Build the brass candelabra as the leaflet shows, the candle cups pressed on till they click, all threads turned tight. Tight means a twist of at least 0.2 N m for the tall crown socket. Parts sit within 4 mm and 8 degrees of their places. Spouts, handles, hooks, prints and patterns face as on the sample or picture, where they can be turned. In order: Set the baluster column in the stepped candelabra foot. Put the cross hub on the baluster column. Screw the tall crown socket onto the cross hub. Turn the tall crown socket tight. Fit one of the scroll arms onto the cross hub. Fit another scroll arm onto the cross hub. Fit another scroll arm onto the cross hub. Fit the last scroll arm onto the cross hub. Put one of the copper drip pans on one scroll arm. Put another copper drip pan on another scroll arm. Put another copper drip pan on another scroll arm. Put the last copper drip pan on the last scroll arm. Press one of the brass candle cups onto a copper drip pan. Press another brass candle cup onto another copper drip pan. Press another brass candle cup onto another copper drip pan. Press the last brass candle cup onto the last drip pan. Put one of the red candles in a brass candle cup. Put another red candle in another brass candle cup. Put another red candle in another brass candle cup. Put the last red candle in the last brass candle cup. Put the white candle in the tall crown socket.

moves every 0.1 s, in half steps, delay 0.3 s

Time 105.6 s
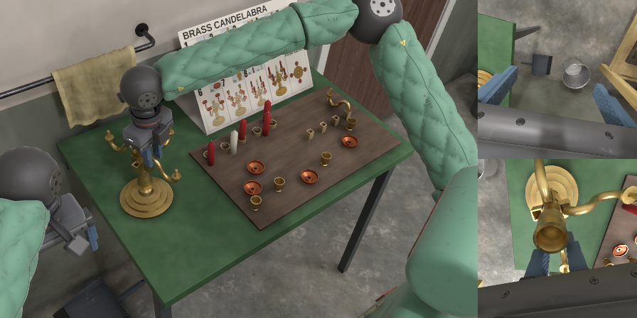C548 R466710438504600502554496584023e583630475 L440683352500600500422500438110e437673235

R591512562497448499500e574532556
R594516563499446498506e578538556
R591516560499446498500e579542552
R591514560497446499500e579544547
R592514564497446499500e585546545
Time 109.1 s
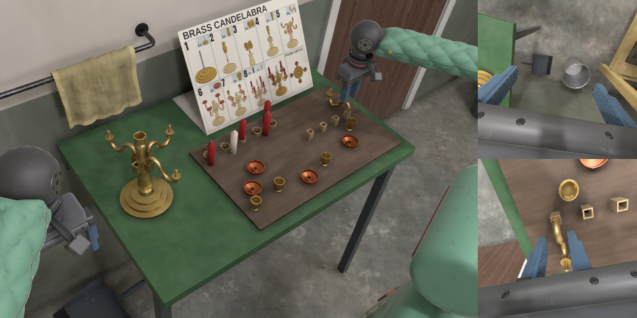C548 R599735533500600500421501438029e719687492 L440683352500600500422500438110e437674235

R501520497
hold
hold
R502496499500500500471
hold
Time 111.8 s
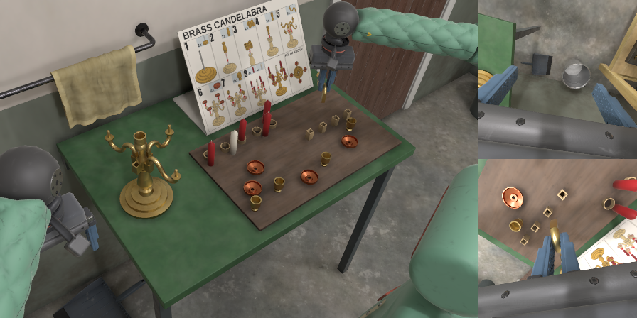C548 R575714516501600500400501497011e698671500 L440683352500600500422500438110e437674235

R418464441501564502500e410450505
R418464441498566501500e407450502
R416464439498566501500e404448499
R416464439501566502500e404446493
R418464439501566502500e403446487
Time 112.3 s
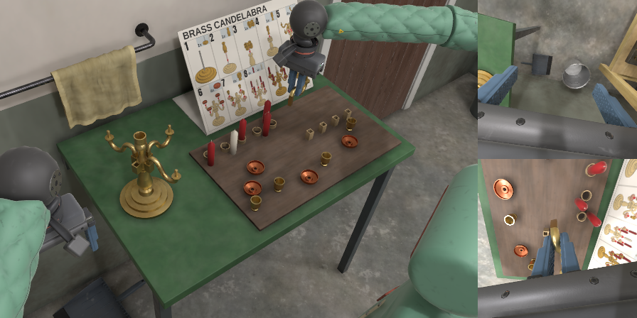C548 R552706500500600500416500555011e676657503 L440683352500600500422500438110e437674235

R418464439500566500500e401446481
R418464441500566500500e400448477
R416464439500566500500e398446472
R418464441500566500500e400448467
R418464441500566500500e401450462
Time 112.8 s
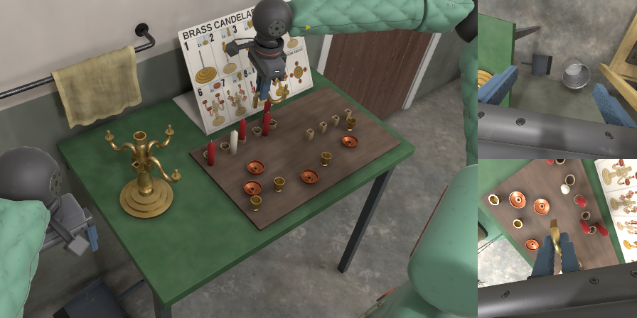C548 R526696482500600499468501595011e652642499 L440683352500600500422500438110e437674235

R416464439501566502500e400452456
R418464439501564502500e403454451
R418464441500564500500e403456446
R418464441500566500500e401456441
R418464441500566500500e404460435
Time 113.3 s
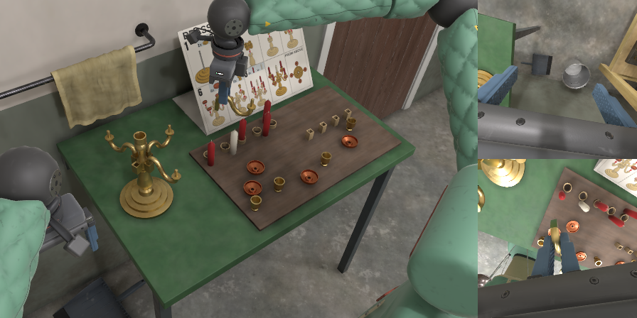C548 R503687465500600499529501596011e627626489 L440683352500600500422500438110e437674235

R418464439500566500500e404466431
R418464439500566500500e403470427
R418464441501564502500e406474424
R422468444499564503500e410480424
R427476446498564501500
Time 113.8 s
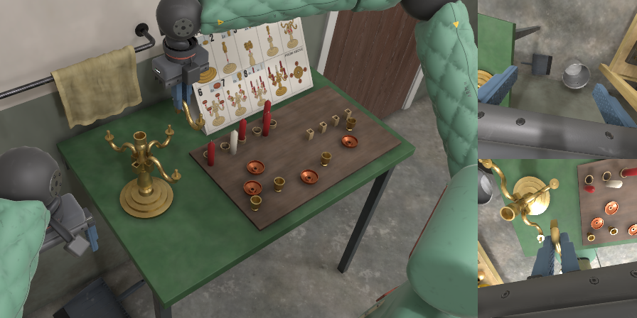C548 R479678449500600499579500561011e604614472 L440683352500600500422500438110e437674235

R444504459500564500500
R462540471500564500500
R484572487500564500500
R499594496498562501500
R502600499498556501500e464514483
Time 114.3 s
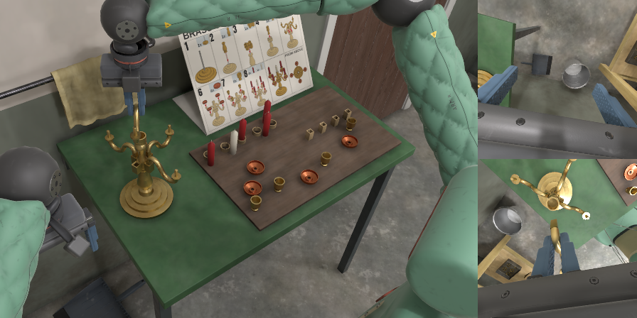C548 R459674435500600499600500505011e585607453 L440683351500600500422500438110e437673235

R502596499500548500500
R500578496500534500500
R503552497500518500500
R504526500
hold
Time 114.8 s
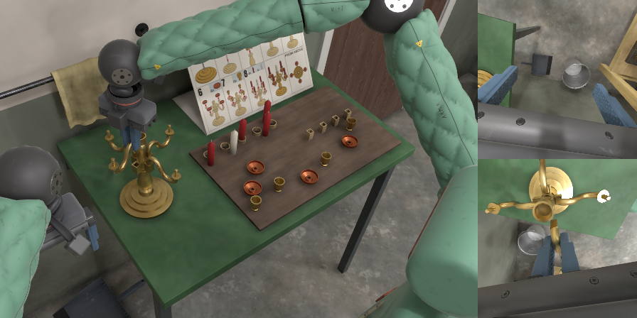C548 R456698433500600499588500453011e578607447 L440683352500600500422500438110e437673235

hold
hold
hold
hold
hold
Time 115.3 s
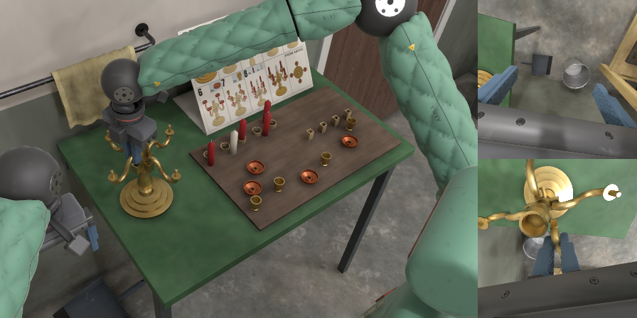C548 R456706433500600499584500446011e576608447 L440683352500600500422500438110e437673235

R504496500
hold
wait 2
R501496502
R498496505
R496498506
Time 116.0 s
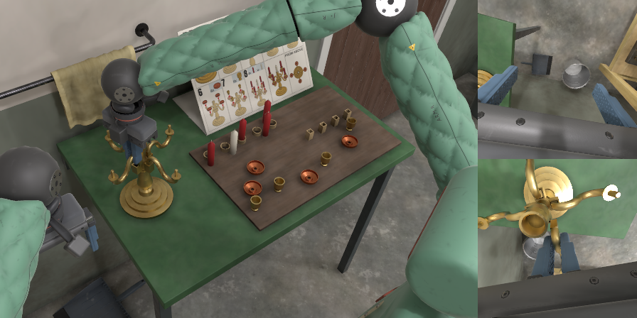C548 R456706433500600499584500446011e576608447 L440683352500600500422500438110e437673235

R496498506498500501500
R496496508497500499500
R495496508
R496500506
R500504504
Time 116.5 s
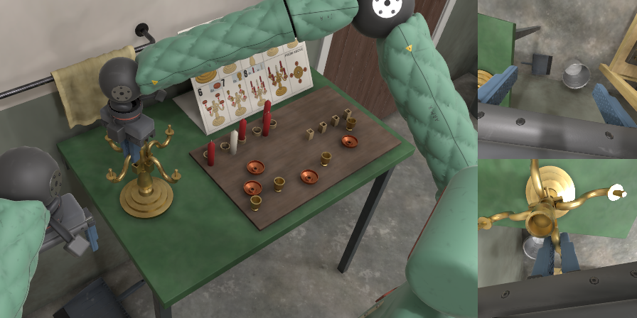C548 R455706434500600498584499446011e575609447 L440683352500600500422500438110e437673235

R501504504
R503506501
R502508499
R504508499
R504506499
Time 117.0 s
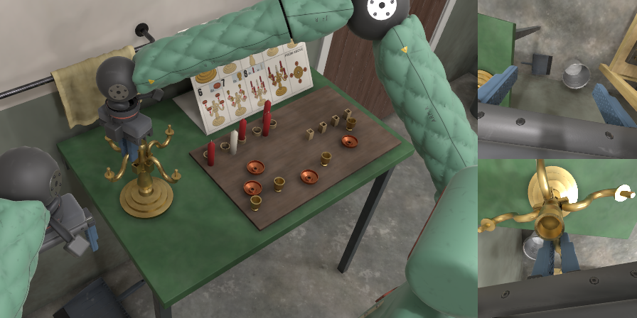C548 R453707436501600498584498446011e574611448 L440683352500600500422500438110e437673235

R503506501
R502508499
R502508499
R502508499500500500500
R502506499
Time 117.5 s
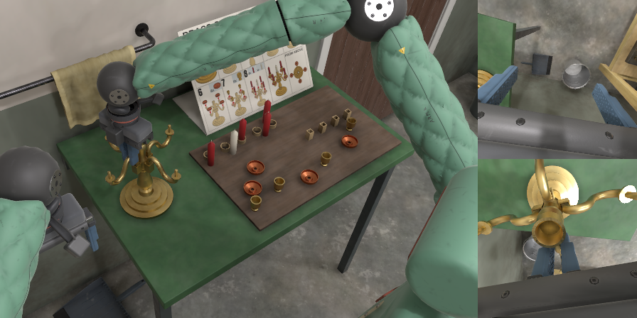C548 R453711436501600498584498446011e573612449 L440683352500600500422500438110e437673235

R502506499
R504508499
R504506499
hold
hold
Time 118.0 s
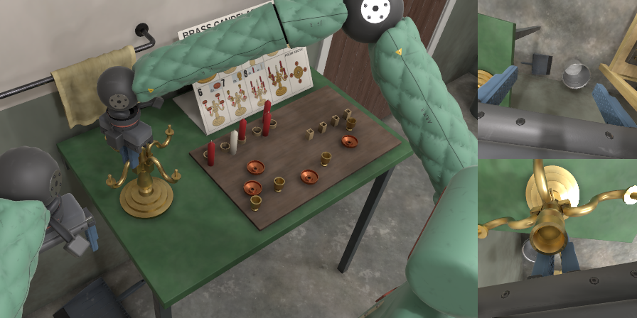C548 R453713436501600498584498446011e572613449 L440683352500600500422500438110e437673235

R502500499500500500510
R502500499500500500505
hold
hold
R504496499498500501507
hold
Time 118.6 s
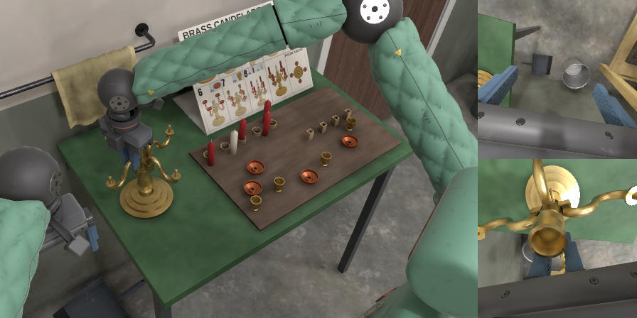C548 R453714436501600498584498446021e572613449 L440683352500600500422500438110e437673235

hold
R503496501
hold
hold
R504484499
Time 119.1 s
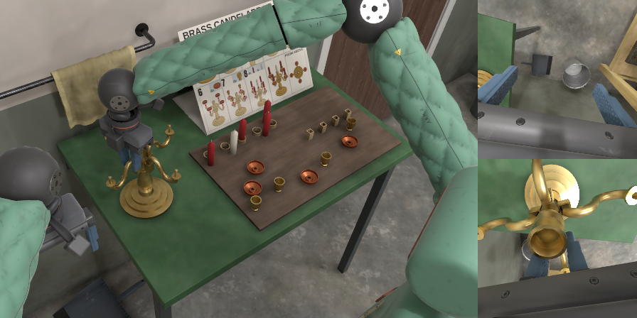C548 R453714435501600497584498446024e572614449 L440683352500600500422500438110e437673235

R504460499
R507432502501498502500
R510408503501492502500
R522404509500488500500
R535416515500484500500
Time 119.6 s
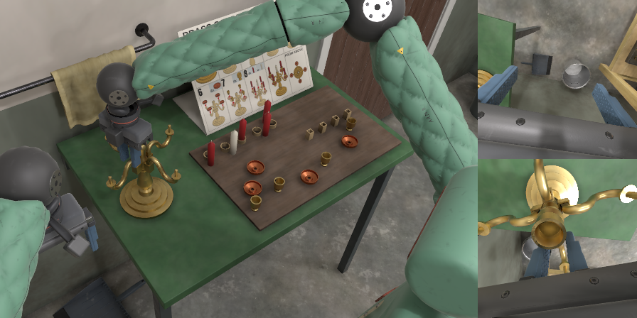C548 R453709436501600497584498446024e573613449 L440683352500600500422500438110e437673235

R559444527501480502540
R579484535500478500540
R592516541500480500540e561498544
R592538541502480499519
R589552538502480499500
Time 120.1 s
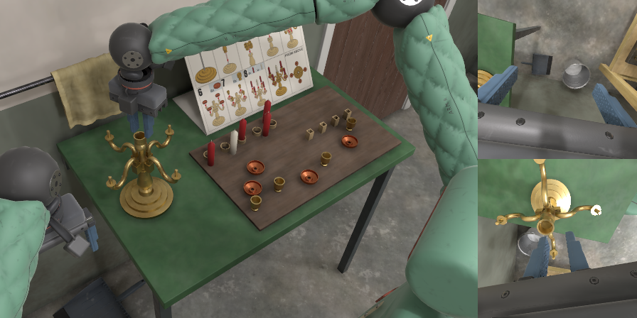C548 R461690439500600498590499457025e585606451 L440683352500600500422500438110e437673235

R582560536500480500500
R582564536500480500500
R581564534500480500500
R581564534500480500500
R582566536500480500500
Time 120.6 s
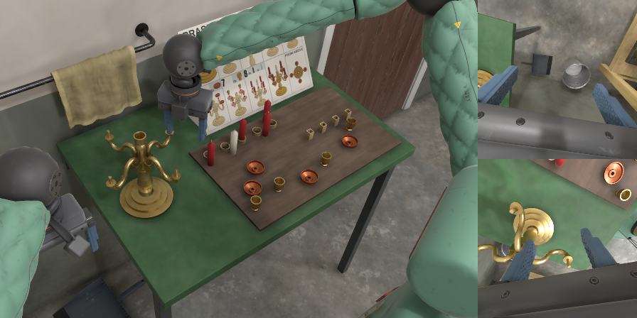C548 R484701450501600499597499475066e604606464 L440683351500600500422500438110e437673235

R582566536500480500500
R581564534500482500500e551556562
R581564534500482500500e558570570
R582564536502480499500e564586576
R576566534503480501500e557576562
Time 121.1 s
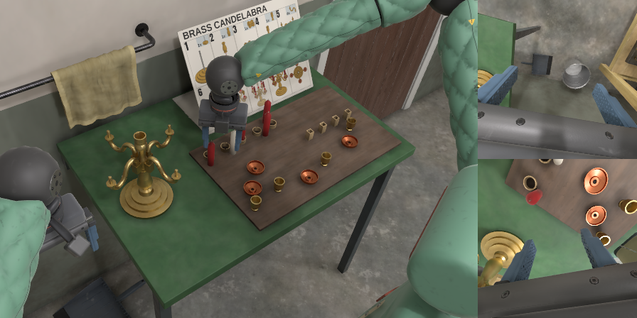C548 R507721460500600499600500495066e620613477 L440683352500600500422500438110e437674235

R571568529501482502500e552578555
R555562522500486500500e540580549
R533554513e512560534
R515538507
R507514502500498500500
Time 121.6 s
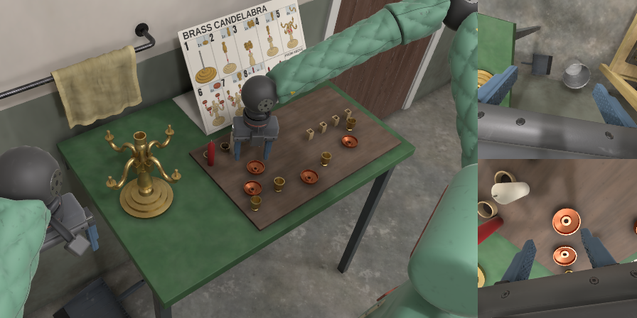C548 R527740469500600500599500512066e639632494 L440683352500600500422500438110e437674235

hold
hold
hold
R502510499
R500520500
